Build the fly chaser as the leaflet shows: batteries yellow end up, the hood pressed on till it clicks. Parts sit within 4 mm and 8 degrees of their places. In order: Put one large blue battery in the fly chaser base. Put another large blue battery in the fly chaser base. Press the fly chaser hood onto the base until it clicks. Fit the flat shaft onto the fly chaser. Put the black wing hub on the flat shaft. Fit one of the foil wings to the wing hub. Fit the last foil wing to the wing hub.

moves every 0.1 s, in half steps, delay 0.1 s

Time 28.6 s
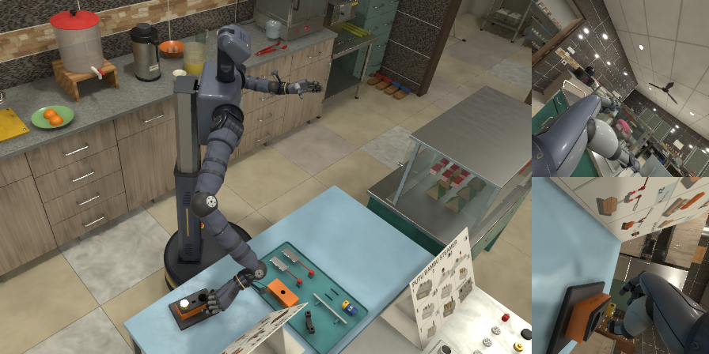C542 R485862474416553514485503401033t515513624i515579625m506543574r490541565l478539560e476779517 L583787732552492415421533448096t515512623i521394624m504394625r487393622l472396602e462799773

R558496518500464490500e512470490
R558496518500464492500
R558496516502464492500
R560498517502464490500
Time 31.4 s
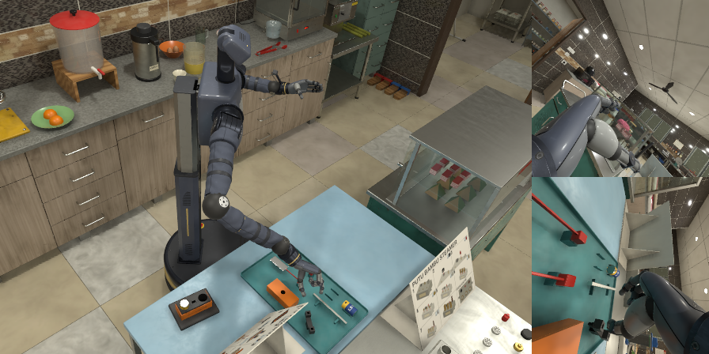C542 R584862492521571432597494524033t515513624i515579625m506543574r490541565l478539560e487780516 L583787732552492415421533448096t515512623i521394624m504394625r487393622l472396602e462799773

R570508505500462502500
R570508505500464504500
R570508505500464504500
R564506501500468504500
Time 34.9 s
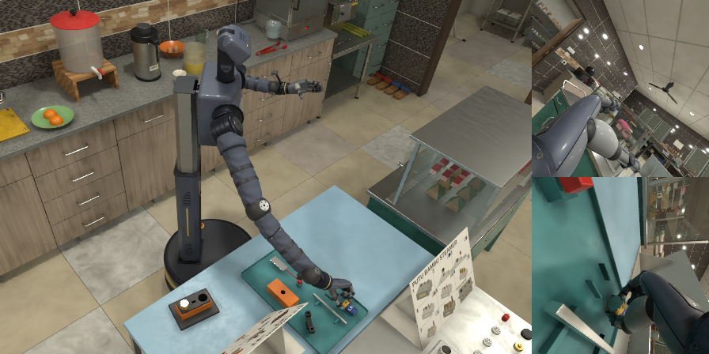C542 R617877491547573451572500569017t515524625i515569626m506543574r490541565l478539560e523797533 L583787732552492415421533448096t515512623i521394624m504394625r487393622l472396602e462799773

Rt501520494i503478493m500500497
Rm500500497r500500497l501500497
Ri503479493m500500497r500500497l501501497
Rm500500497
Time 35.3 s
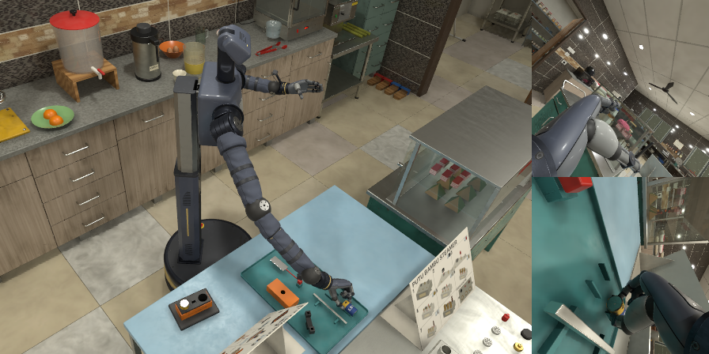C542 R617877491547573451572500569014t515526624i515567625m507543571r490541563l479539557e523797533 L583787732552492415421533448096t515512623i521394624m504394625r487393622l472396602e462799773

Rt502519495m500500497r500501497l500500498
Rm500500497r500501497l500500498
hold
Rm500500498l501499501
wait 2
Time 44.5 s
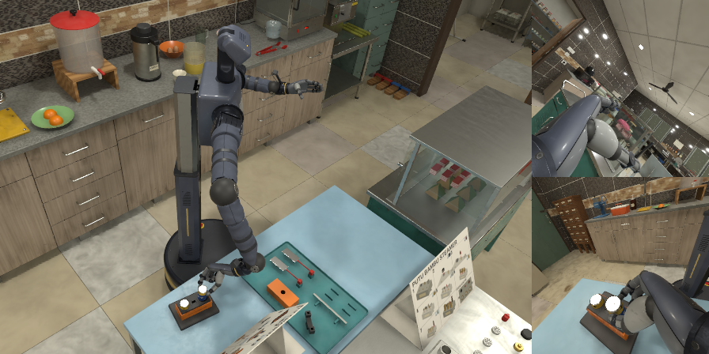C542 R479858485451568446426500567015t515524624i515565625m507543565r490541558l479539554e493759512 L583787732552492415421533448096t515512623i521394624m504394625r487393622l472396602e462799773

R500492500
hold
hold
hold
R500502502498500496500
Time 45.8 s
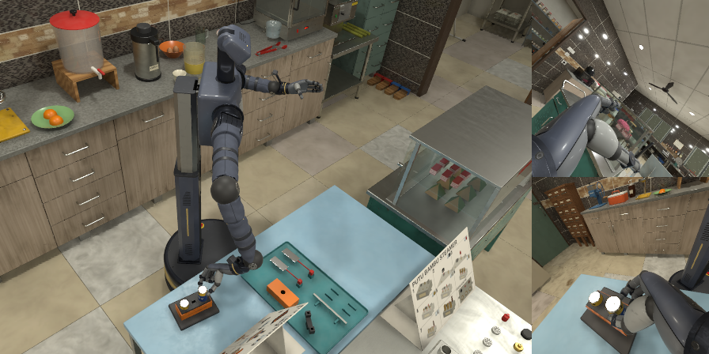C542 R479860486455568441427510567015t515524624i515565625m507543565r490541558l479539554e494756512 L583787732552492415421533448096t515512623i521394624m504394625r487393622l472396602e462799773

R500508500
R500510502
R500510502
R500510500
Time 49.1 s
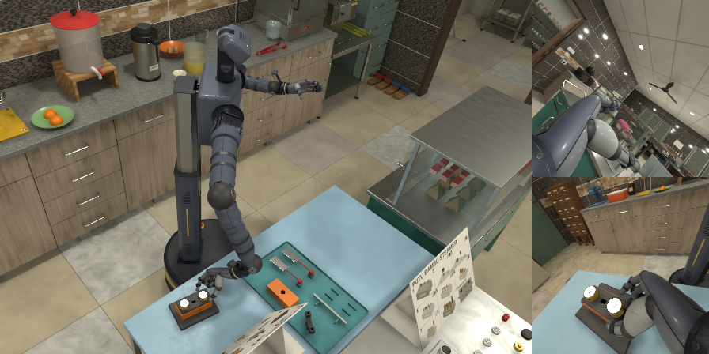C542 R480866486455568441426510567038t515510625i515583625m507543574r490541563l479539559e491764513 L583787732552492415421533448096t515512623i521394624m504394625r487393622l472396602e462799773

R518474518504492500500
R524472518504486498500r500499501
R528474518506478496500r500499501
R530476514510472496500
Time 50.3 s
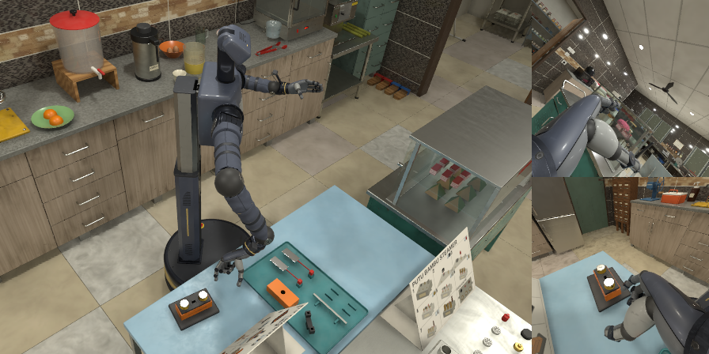C542 R502855494492581442402504520049t515503624i515590625m507543574r490540566l479539559e497748513 L583787732552492415421533448096t515512623i521394624m504394625r487393622l472396602e462799773

R548500502512466502500
R552502502512466500500
R554502502512466502500
R554502502512464504500
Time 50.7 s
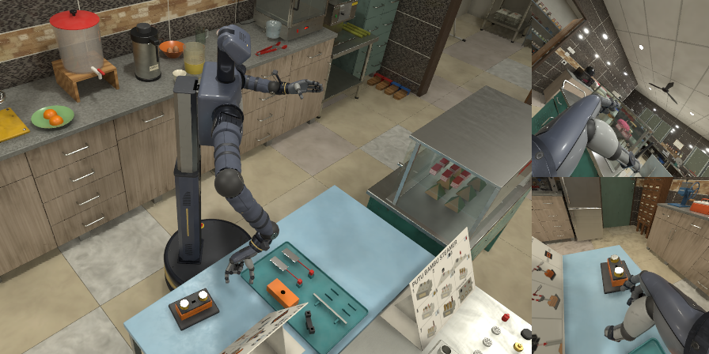C542 R514856495507587450400503491049t515503624i515590625m507543574r490540566l479539559e496750513 L583787732552492415421533448096t515512623i521394624m504394625r487393622l472396602e462799773

R558504502512464502500
R560508503512466502500
R564510503510466504500
R568512503508464506500
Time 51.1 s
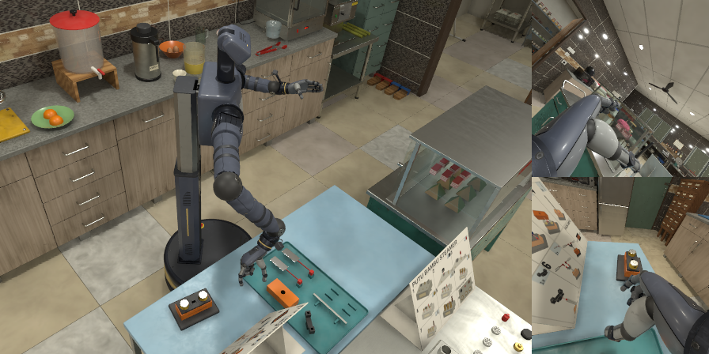C542 R526857496515591460405502469049t515503624i515590625m507543574r490540566l479539559e495753512 L583787732552492415421533448096t515512623i521394624m504394625r487393622l472396602e462799773

R570514503508464506500
R570518503508466504500
R570520505506470504500
R564520505504474504500
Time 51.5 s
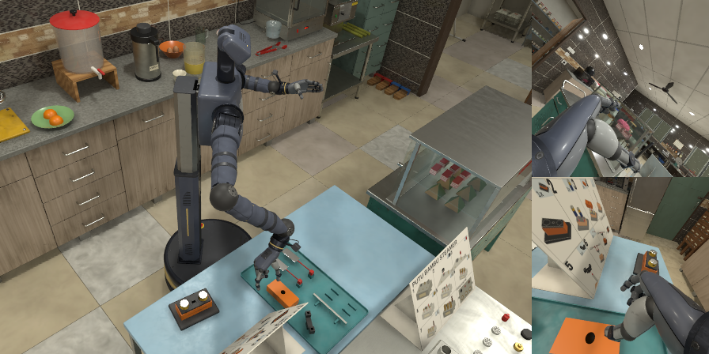C542 R541860497520594471416501445049t515503624i515590625m507543574r490540566l479539559e493767513 L583787732552492415421533448096t515512623i521394624m504394625r487393622l472396602e462799773

R554520504504478504500
R538518504502482502500
R524514504500488500500
R512508502
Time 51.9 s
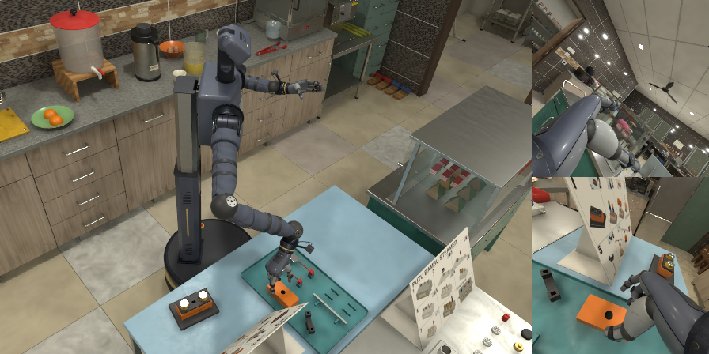C542 R553864498521595477427500432049t515503624i515590625m507543574r490540566l479539559e494780516 L583787732552492415421533448096t515512623i521394624m504394625r487393622l472396602e462799773

hold
hold
hold
Rt500499500i500501500m499501501
Rt500496500i502505501m499501512
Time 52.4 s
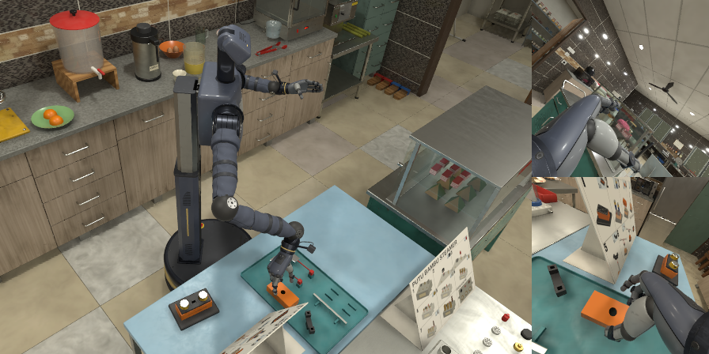C542 R554865498522595478428500430049t515503624i515591625m507543574r490540566l479539559e494781516 L583787732552492415421533448096t515512623i521394624m504394625r487393622l472396602e462799773

Rt500491500i505510500m498515535
Rt500488499i506510500m499537546
Rt500490499i507509499m501557536
Ri504505499m502541515
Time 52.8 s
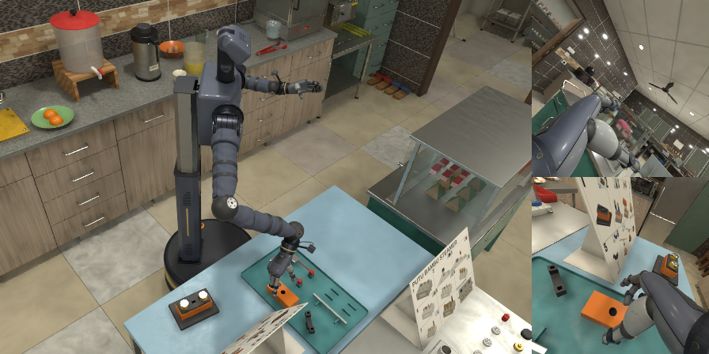C542 R554865498522595478428500430086t515490624i522604625m505579623r490540566l479539559e494781516 L583787732552492415421533448096t515512623i521394624m504394625r487393622l472396602e462799773

Rt501498499m502527502
hold
Rt500499500
hold
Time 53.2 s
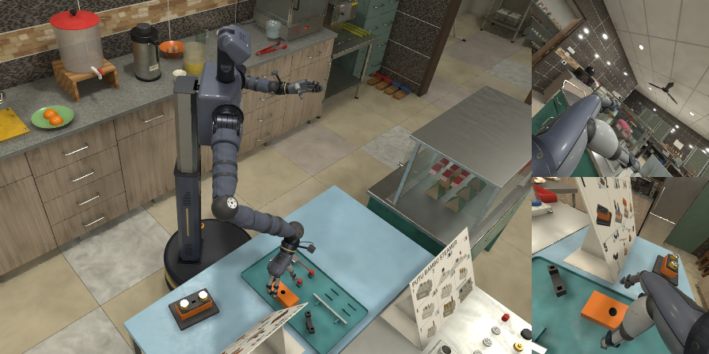C542 R554865498522595478428500430096t515488623i523605624m507605626r490540566l479539559e494781516 L583787732552492415421533448096t515512623i521394624m504394625r487393622l472396602e462799773

R500504500t500510502i500492501m500492500
R500512498t500514502i500488501m500489500
R500522498t500513501i500488500m500489500
R500528500t500503500i500496500m500496500
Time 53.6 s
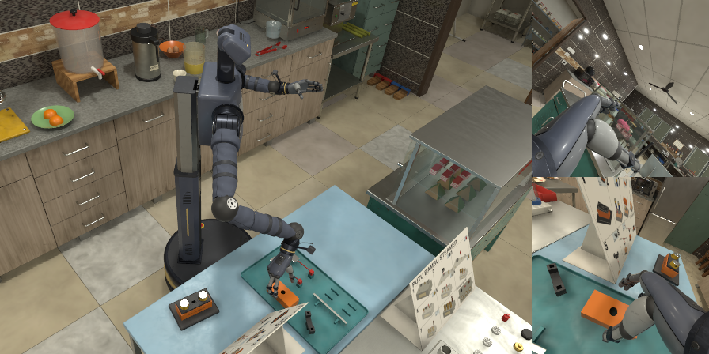C542 R554867498522595478428500430082t515499625i523595626m507597626r490540566l479539559e494782517 L583787732552492415421533448096t515512623i521394624m504394625r487393622l472396602e462799773

R500530500t500502500i500497500m500496500
R500530500t500504500i500497500
R500528500t500501500i500499500
R500524500t500504500i500498500m500497500
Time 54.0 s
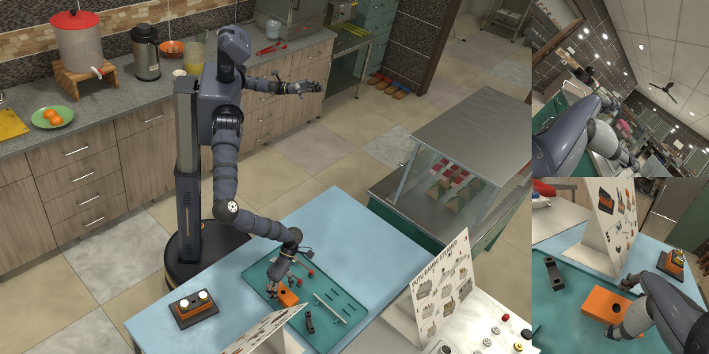C542 R554873498522595478428500430072t515504625i523590625m507592626r490540566l479539559e495787519 L583787732552492415421533448096t515512623i521394624m504394625r487393622l472396602e462799773

R498518500t500499500i500501500m500499500
R498514500
R500508500
hold
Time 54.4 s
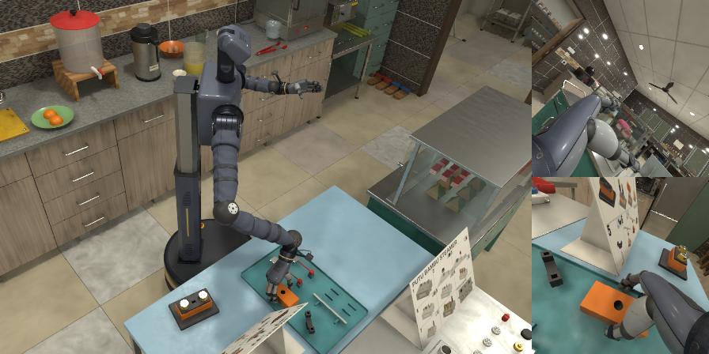C542 R554877498522595478428500430072t515503625i523591625m507590626r490540566l479539559e495790520 L583787732552492415421533448096t515512623i521394624m504394625r487393622l472396602e462799773

R500500500
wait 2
Rt500503500i500495500m500495500
hold
Ri500495500m500495500
Rt500503500i500495500m500495500
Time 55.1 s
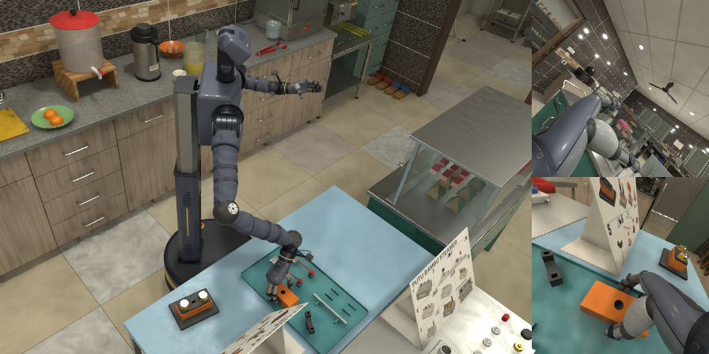C542 R554877498522595478428500430067t515505625i523587625m507587626r490540566l479539559e495791520 L583787732552492415421533448096t515512623i521394624m504394625r487393622l472396602e462799773

Ri500495500m500495500
Rt500503500i500495500m500495500
Rt500503500i500495500m500495500
Rt500503500i500495500m500495500
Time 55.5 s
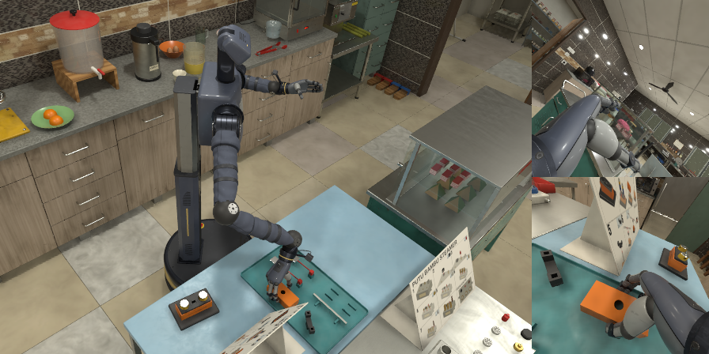C542 R554877498522595478428500430058t515508625i523581625m507581626r490540566l479539559e495791520 L583787732552492415421533448096t515512623i521394624m504394625r487393622l472396602e462799773

Rt500503500i500495500m500494500
Rt500499500i501500500m500499500
Rt500513499i500495499m500494498r500500499
Rt502528496i499489498m499489496r500500497l500500498
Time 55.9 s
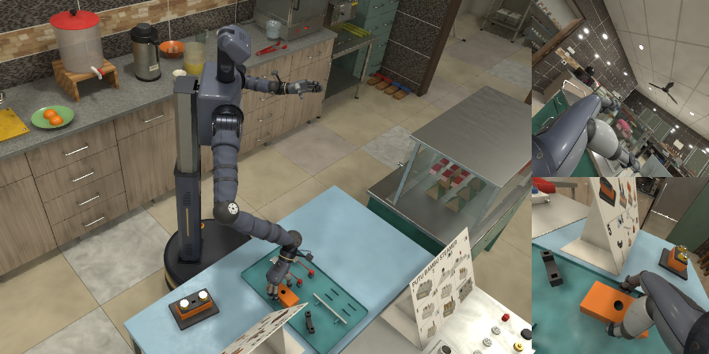C542 R554877498522595478428500430054t515508625i524577626m507577626r490540566l479539559e495791520 L583787732552492415421533448096t515512623i521394624m504394625r487393622l472396602e462799773

Rt503538492i498483497m499484495
Rt503536492m499484495r500500497l501500497
Rt503537491i499480496m500481494r500500497
Rt502537491r500500497l501501497
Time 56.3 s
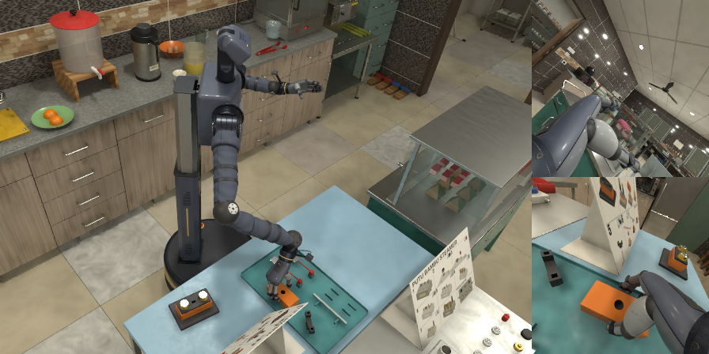C542 R554877498522595478428500430050t515511625i523577625m506576625r490540562l479539556e495791520 L583787732552492415421533448096t515512623i521394624m504394625r487393622l472396602e462799773

Rr500500497
hold
Rr500501497l500500498
Rl501498500
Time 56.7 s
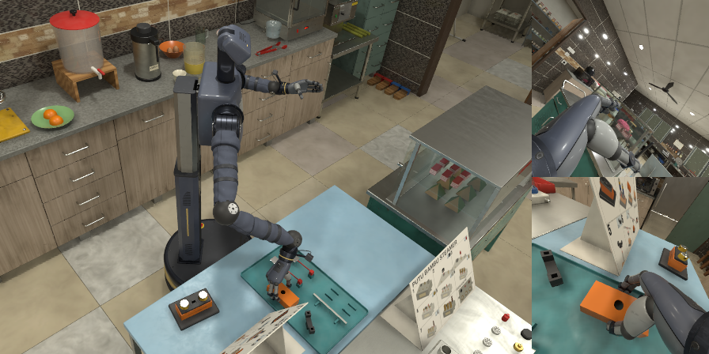C542 R554877498522595478428500430050t515511625i524576625m507576625r490540559l479540554e495791520 L583787732552492415421533448096t515512623i521394624m504394625r487393622l472396602e462799773

hold
hold
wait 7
R500490500
R500480500
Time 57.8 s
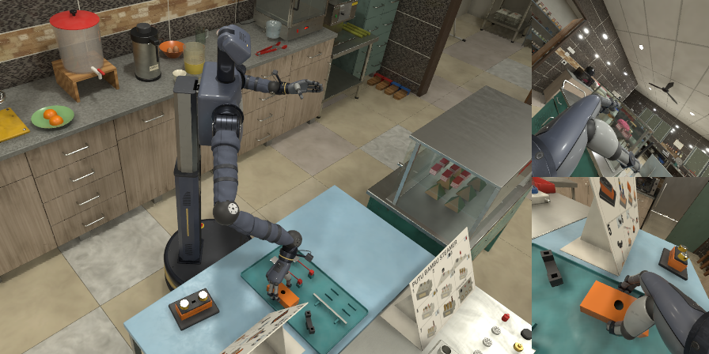C542 R554877498522595478428500430050t515511625i524576625m507576625r491541558l480538554e495791520 L583787732552492415421533448096t515512623i521394624m504394625r487393622l472396602e462799773

R500466500
R500456500
R500450500
R500448500
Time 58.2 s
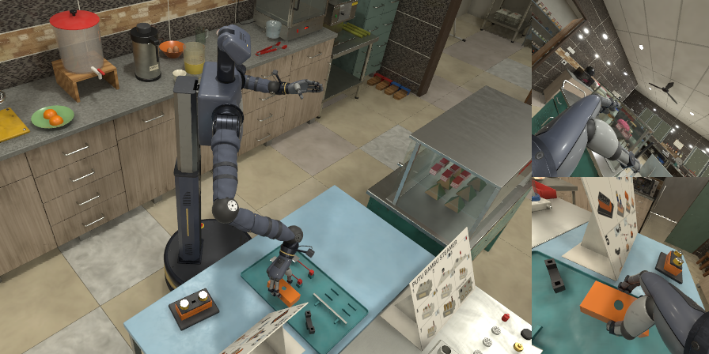C542 R554869498522595478428500430050t515511625i524576625m507576625r491541558l480538554e494785518 L583787732552492415421533448096t515512623i521394624m504394625r487393622l472396602e462799773

R500452500
R500462500
R500478500502500502500
hold
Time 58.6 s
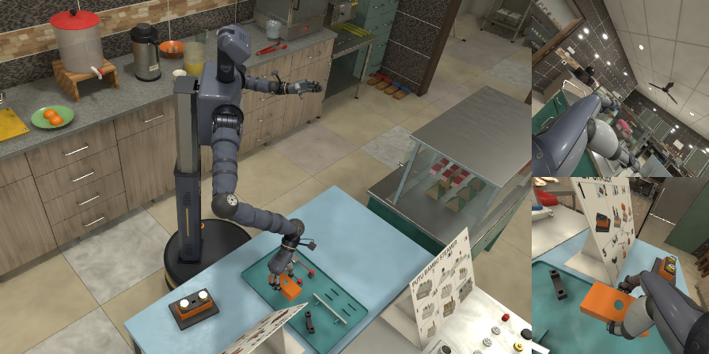C542 R554860498522595478428500430050t515511625i524576625m507576625r491541558l480538554e494777515 L583787732552492415421533448096t515512623i521394624m504394625r487393622l472396602e462799773

hold
hold
R486492502498504498500
R470484504498512498500
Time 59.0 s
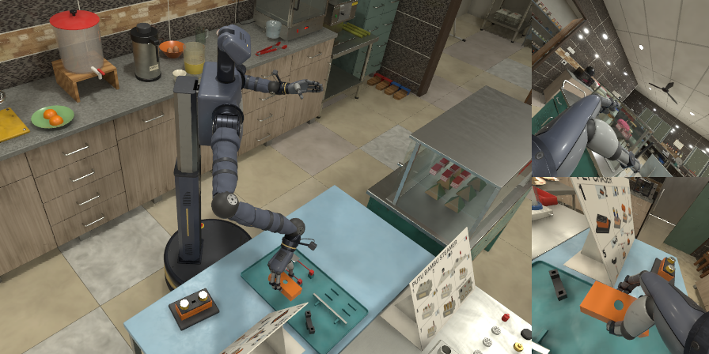C542 R554860498521595478428500431050t515511625i524576625m507576625r491541558l480538554e494776515 L583787732552492415421533448096t515512623i521394624m504394625r487393622l472396602e462799773

R452476504496520498500
R436472503496526498500
R426470501496530498500
R420470499498534498500
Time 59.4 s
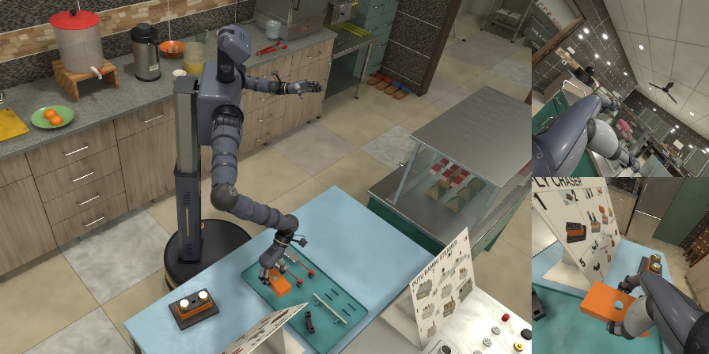C542 R542855498519594472418500443050t514511625i524576625m507576625r491541558l480538554e493765513 L583787732552492415421533448096t515512623i521394624m504394625r487393622l472396602e462799773

R418472495498538498500
R418474491498540498500
R420478489500540498500
R424482487500538498500
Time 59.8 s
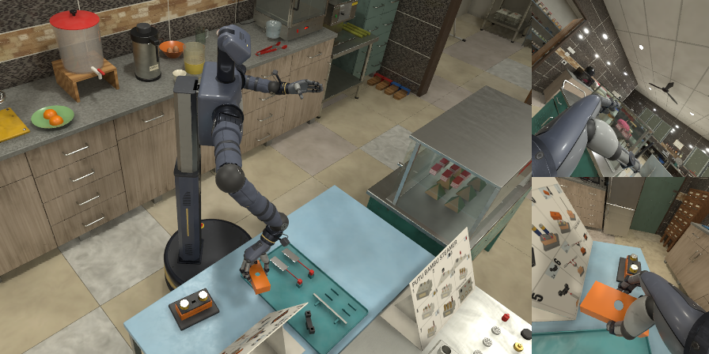C542 R525849497513593466405501468050t514511625i524576625m507576625r491541558l480538554e497744513 L583787732552491415421533448096t515512623i521394624m504394625r487393622l472396602e462799773

R428484485500538498500
R432488483500538498500
R434490483502540498500
R436492483502540498500
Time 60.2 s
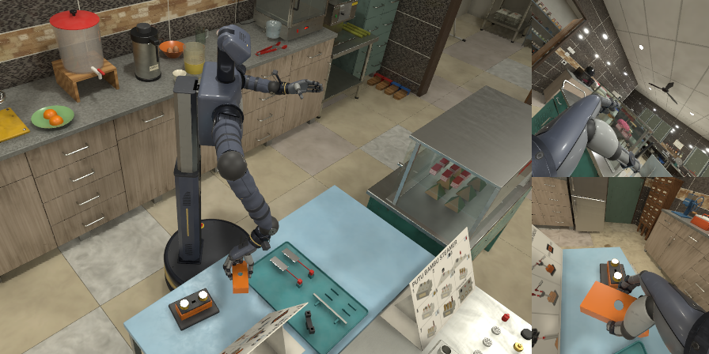C542 R509846494504593463400503496050t514511625i524576625m507576625r491541558l480538554e498733516 L583787732552491415421533448096t515512623i521394624m504394625r487393622l472396602e462799773

R440496483502538500500
R442498482502538500500
R442500482502538500500
R444504482502538498500
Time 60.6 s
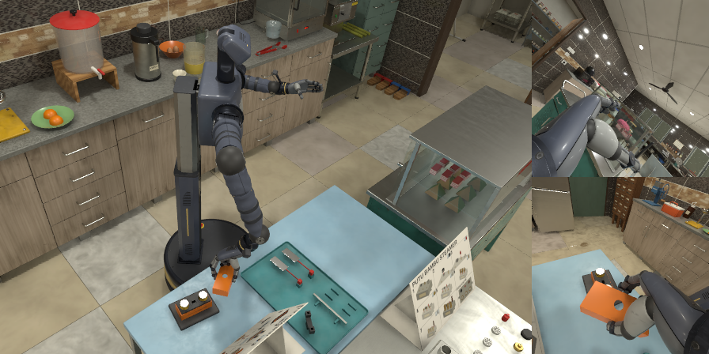C542 R496845490495593464403504525050t514511625i524576625m507576625r491541558l480538554e497729517 L583787732552492415421533448096t515512623i521394624m504394625r487393622l472396602e462799773

R446508482502538498500
R450510480502538500500
R452512480502536500500
R454516482502536500500
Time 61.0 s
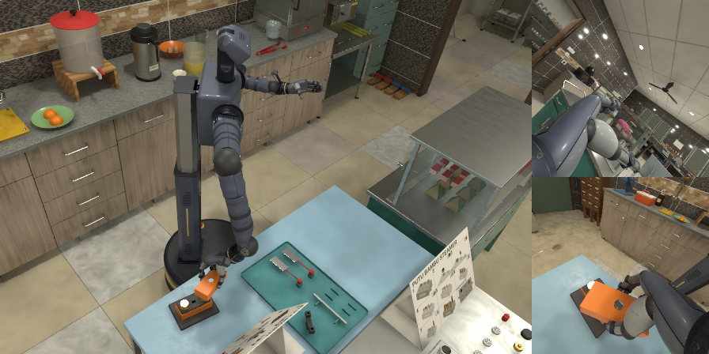C542 R484847486486594469414504552050t514511625i524576625m507576625r491541558l480538554e495731516 L583787732552492415421533448096t515512623i521394624m504394625r487393622l472396602e462799773

R456520480502538500500
R460524480502538500500
R466526482502536500500
R472528484502532502500
